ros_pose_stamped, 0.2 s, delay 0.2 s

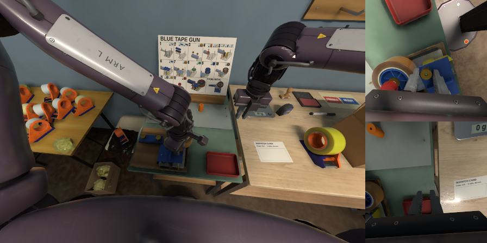R 484 -207 1042, 0 0 -100, 0 -100 0, 16. L 347 41 960, 0 0 -100, -89 45 0, 30. Base. Head 6 53. Camera 130 6 1438, 60 6 -80, 10 -100 0
right_pose: {position: {x: 0.4840, y: -0.2071, z: 1.0422}, orientation: {x: -1.000, y: 0.000, z: 0.001, w: 0.002}}
right_gripper: {position: 0.0162}
left_pose: {position: {x: 0.3470, y: 0.0412, z: 0.9596}, orientation: {x: -0.524, y: 0.852, z: 0.000, w: 0.001}}
left_gripper: {position: 0.0301}
base: {forward: 0.0000, left: 0.0000, turn_left: 0.000}
head: {pan: 0.099, tilt: 0.918}

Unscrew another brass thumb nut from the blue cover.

right_pose: {position: {x: 0.4842, y: -0.2069, z: 1.0422}, orientation: {x: -1.000, y: 0.000, z: 0.001, w: 0.001}}
left_pose: {position: {x: 0.3467, y: 0.0404, z: 0.9598}, orientation: {x: -0.082, y: 0.997, z: 0.001, w: 0.001}}
head: {pan: 0.101, tilt: 0.918}
